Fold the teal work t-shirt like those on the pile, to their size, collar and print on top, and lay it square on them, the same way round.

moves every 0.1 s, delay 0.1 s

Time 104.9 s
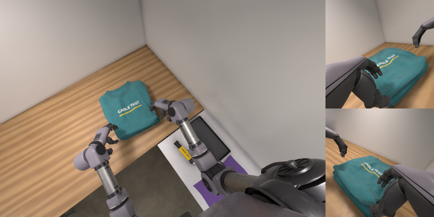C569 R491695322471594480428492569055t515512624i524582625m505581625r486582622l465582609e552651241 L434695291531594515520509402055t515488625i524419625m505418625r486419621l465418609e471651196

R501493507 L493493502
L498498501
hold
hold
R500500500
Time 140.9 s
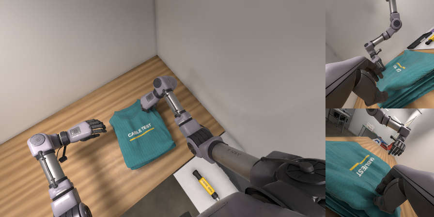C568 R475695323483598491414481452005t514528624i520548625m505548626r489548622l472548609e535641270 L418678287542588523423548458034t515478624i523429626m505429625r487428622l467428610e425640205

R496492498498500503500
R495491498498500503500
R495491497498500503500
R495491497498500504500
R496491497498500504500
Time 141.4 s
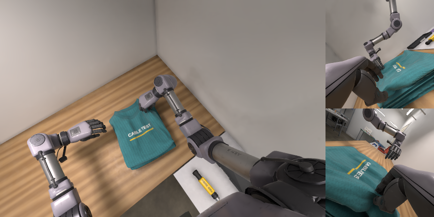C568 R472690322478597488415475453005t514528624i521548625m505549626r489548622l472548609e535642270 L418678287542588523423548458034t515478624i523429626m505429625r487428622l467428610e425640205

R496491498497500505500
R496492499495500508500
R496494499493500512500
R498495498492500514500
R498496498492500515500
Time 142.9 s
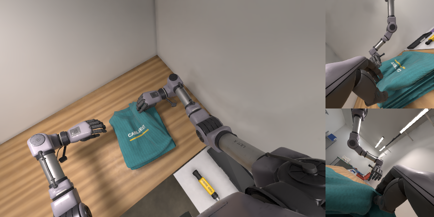C568 R466682318432563463444422470005t514530623i521549625m505550627r489548622l472548609e544638281 L418678287542588523423548458034t515478624i523429626m505429625r487428622l467428610e425640205

hold
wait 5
R500502499
R500504499
R500505499
R500505500
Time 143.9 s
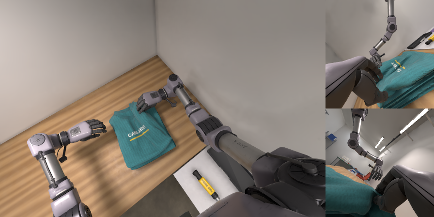C568 R466683318432563463444423470005t514530623i521549625m505550627r489548622l472548609e544638281 L418678287542588523423548458034t515478624i523429626m505429625r487428622l467428610e425640205

R500506500
R500507500500499499500
R500507500
R501507500
R503506501501500499500
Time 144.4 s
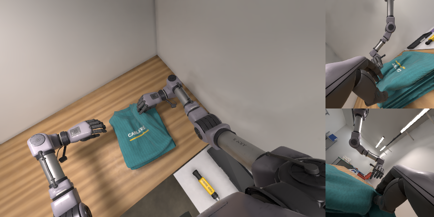C568 R466686318433564462444423469005t514530623i521549625m505550627r489548622l472548609e542636284 L418678287542588523423548458034t515478624i523429626m505429625r487428622l467428610e425640205

R506506503
R507505503501500499500
R507505503
R507506503501500499500
R507505503
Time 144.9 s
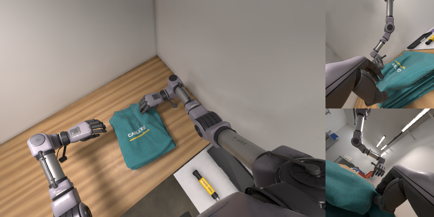C568 R469689319434565463443424468005t514530623i521549625m505550627r489548622l472548609e542635286 L418678287542588523423548458034t515478624i523429626m505429625r487428622l467428610e425640205

R508505503501500499500
R508505503501500498500
R507504504501500497500
R507503504501500496500
R507502503502500496500
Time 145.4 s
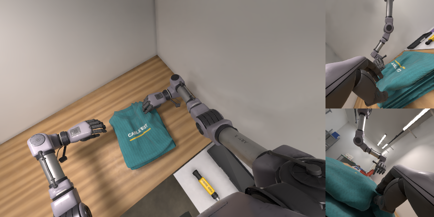C568 R473692321436568464441427467005t514530623i521549625m505550627r489548622l472548609e543634288 L418678287542588523423548458034t515478624i523429626m505429625r487428622l467428610e425640205

R507502503502500496500
R507502503502500497500
R506502503502500497500
R506502502502500497500
R505502502502500497500
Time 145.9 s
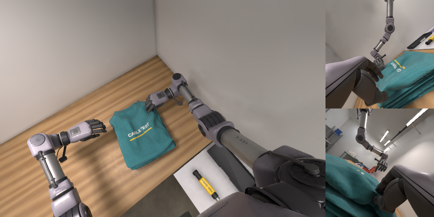C568 R477693323441573467436432465005t514530623i521549625m505550627r489548622l472548609e546636286 L418678287542588523423548458034t515478624i523429626m505429625r487428622l467428610e425640205

R505502502502500497500
R505502502501500497500
R505502502501500497500
R504501502501500498500
hold
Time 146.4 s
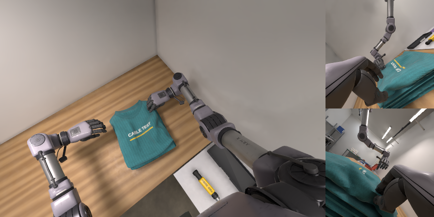C568 R480694324444577469432436463005t514530623i521549625m505550627r489548622l472548609e548637285 L418678287542588523423548458034t515478624i523429626m505429625r487428622l467428610e425640205

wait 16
R501500500t505533486i498480490m500489493r500501499l500502500
R501499501t503518494i500496497m500503497r499511501l498510501
R501499501501500499500t501499500i501515500m500515499r498520500l496518501
R501498501t501491501i502520500m500516499r498523501l496520501
Rt501488502i502519499m500515499r499513499l497512499
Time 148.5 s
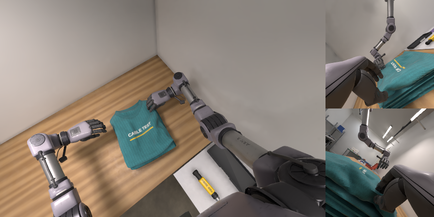C568 R480694325445578470432438462009t515532623i521555626m505556626r488558623l470558610e548637284 L418678287542588523423548458034t515478624i523429626m505429625r487428622l467428610e425640205

R500499500m500510499
R500499501t500498501i500503500m500505500l499503499
R501498501500500499500i500499500m500501500
Ri500498500
R501499500
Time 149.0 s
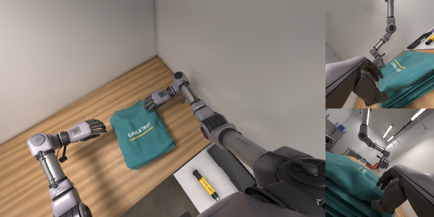C568 R481693325446579470431438462036t515522625i523573625m505572625r487571622l467571609e549638284 L418678287542588523423548458034t515478624i523429626m505429625r487428622l467428610e425640205

R500499500
R500498501
R502496501501500499500
R504493502502500497500
R505492502502500496500
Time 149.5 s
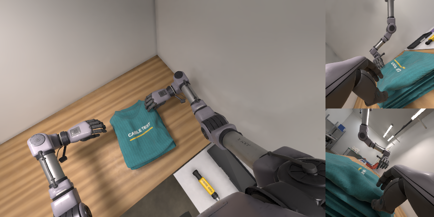C568 R481692325447579471431439462035t515522625i523572625m505571625r487571622l467572609e549638283 L418678287542588523423548458034t515478624i523429626m505429625r487428622l467428610e425640205

R505490503502500497500
R505489503502500496500
R506487502502500495500
R506486501503500495500
R507486501503500494500
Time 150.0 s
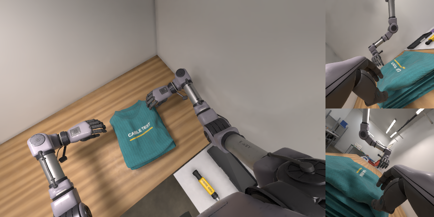C568 R484686327453585474426447459035t515522625i523572625m505571625r487571622l467572609e553640280 L418678287542588523423548458034t515478624i523429626m505429625r487428622l467428610e425640205

R507485500504500493500
R506486500504500492500
R506487500504500493500
R505487500503499494500
R505488500503499493500
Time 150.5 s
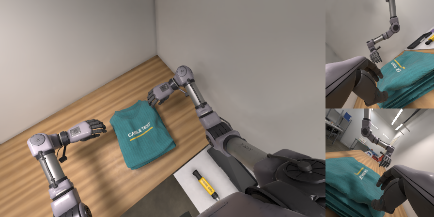C568 R488679327464591481420459456035t515522625i523572625m505571625r487571622l467572609e555642277 L418678287542588523423548458034t515478624i523429626m505429625r487428622l467428610e425640205

R504489500503500494500
R504490499503500495500
R504493499502500496500
R502496500
hold
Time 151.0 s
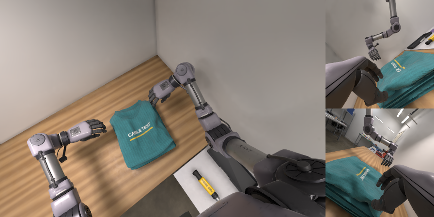C568 R491674327474596486416470454035t515522625i523572625m505571625r487571622l467572609e554643276 L418678287542588523423548458034t515478624i523429626m505429625r487428622l467428610e425640205

hold
hold
Lt504498500i500496500m500499500
Lt528484498i502477499m500487503r500495501l500499500
Lt548464485i504455492m500459502r498477501l498489499
Lt546446468i506439476m500441492r496457496l495475494
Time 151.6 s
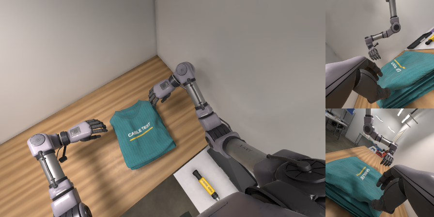C568 R491673327474596486416471454035t515522625i523572625m505571625r487571622l467572609e554643276 L418678287542588523423548458038t533470624i524414626m505420628r487425623l467427610e425640205

Lt519439457i505454474m500440478r495444483l492463485
Lt493452464i503476481m500464480r496457480l492466481
Lt485473481m500484488l495479486
Lt491491494i500496496m500491491r499490491
Lt494496498r499492492l499494494
